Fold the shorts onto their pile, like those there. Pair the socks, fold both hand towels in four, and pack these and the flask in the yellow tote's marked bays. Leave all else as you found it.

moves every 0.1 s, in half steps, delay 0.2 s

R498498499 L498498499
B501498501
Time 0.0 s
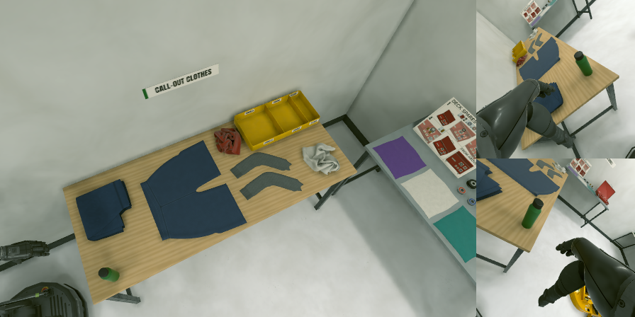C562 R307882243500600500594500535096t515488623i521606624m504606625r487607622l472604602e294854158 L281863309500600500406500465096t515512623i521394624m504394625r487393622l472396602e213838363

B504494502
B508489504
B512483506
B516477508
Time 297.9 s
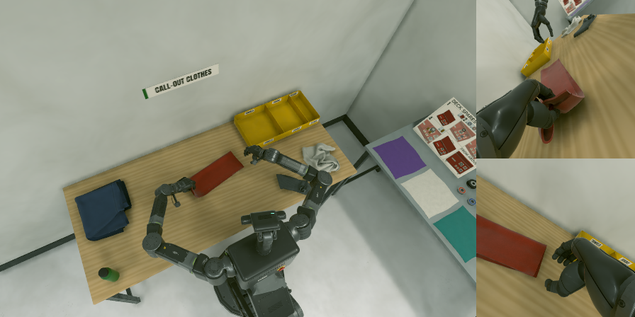C562 R532902462477597498447489584044t514518624i521577625m504577625r487577622l473579609e628873412 L446921419519597514423524441000t512455621i521442625m504440626r487447622l473446609e414866325

L518452509492500512500
L518458509492500512500
L514468507494500508500
L509478504497500505500
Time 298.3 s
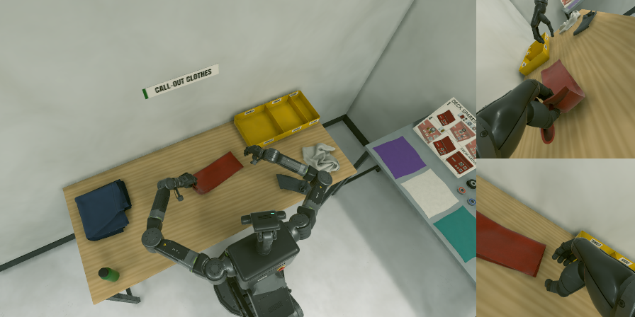C562 R532902462477597498447489584044t514518624i521577625m504577625r487577622l473579609e628873412 L449912421511599508421514440000t512455622i521442625m504440626r487447622l473446609e415858329

hold
hold
L499498497
hold
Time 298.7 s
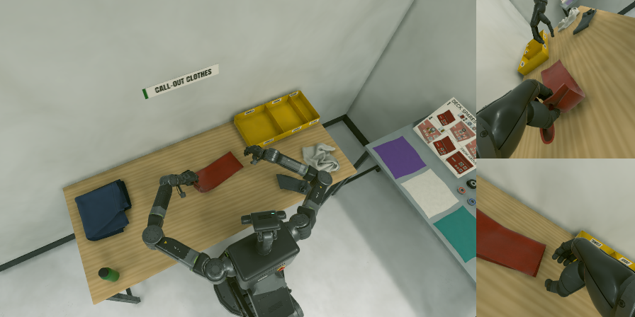C562 R532902462477597498447489584044t514518624i521577625m504577625r487577622l473579609e628873412 L450909422508599507421511440000t512455622i521442625m504440626r487447622l473446609e416855330

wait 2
L506492502498500503500
L512486508496500507500
L520478513493500510500
L527474518491500511500t508469482
L530470520489500512500
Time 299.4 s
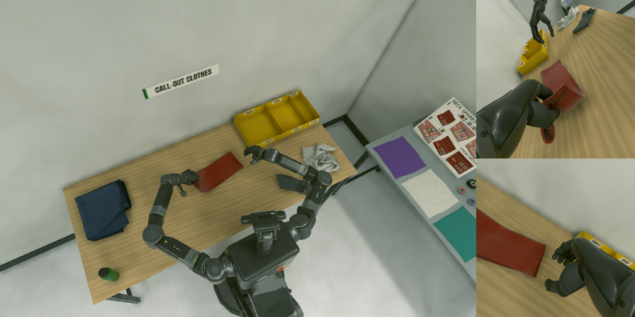C562 R532902462477597498447489584044t514518624i521577625m504577625r487577622l473579609e628873412 L452907424505600504421506439000t512455622i521442625m504440626r487447622l473446609e417853334

L530470520490502515500
L528470519490500515500e533460541
L527470518491500513500
L523476513493500510500
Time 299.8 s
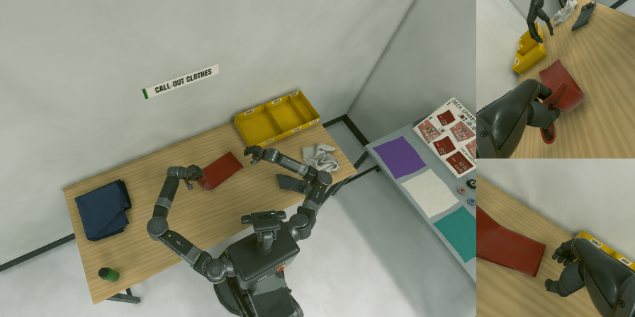C562 R532902462477597498447489584044t514518624i521577625m504577625r487577622l473579609e628873412 L457902428496600497420495440000t512455622i521442625m504440626r487447622l473446609e423846342

L516484508494500508500
hold
hold
hold
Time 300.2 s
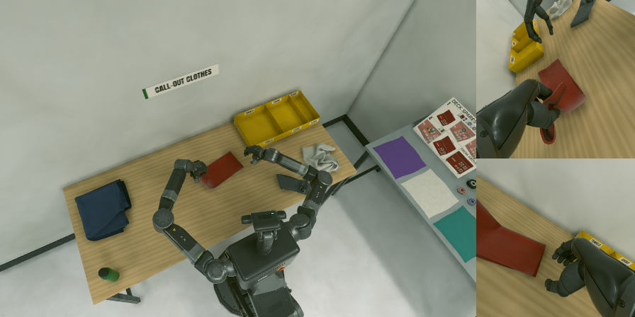C562 R532902462477597498447489584044t514518624i521577625m504577625r487577622l473579609e628873412 L461898430489599492421486440000t512455622i521442625m504440626r487447622l473446609e428842347

L499496497
hold
hold
hold
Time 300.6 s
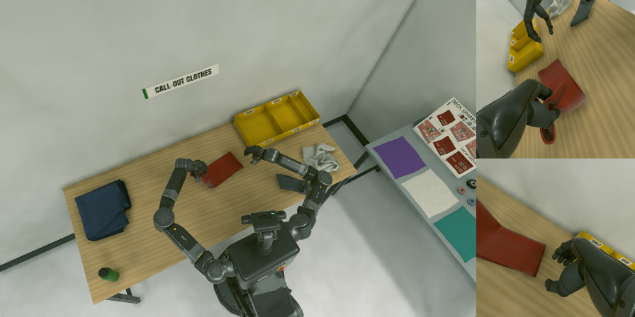C562 R532902462477597498447489584044t514518624i521577625m504577625r487577622l473579609e628873412 L461898430489599492421486440000t512455622i521442625m504440626r487447622l473446609e428842347

B500498500
B502489500
B505476500
B507463500
B508454499
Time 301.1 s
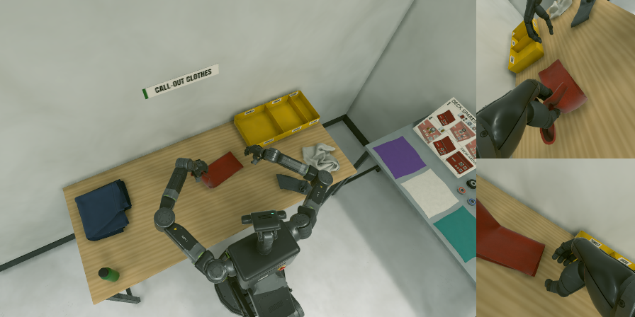C562 R535901464478597498447489584044t514518624i521577625m504577625r487577622l473579609e632873415 L464898432489599492421487440000t512455622i521442625m504440626r487447622l473446609e432842350

B509448499
B509448499
B508454499
B507463500
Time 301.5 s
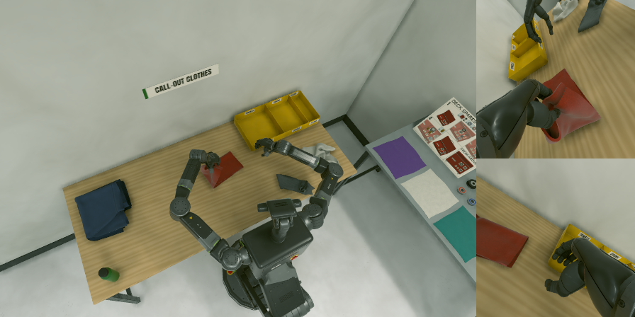C562 R557902480477597497447489584044t514518624i521577625m504577625r487577622l473579609e650873428 L486898449488599492421486440000t512455622i521442625m504440626r487447622l473446609e449842364

B505475500
B502489500
hold
hold
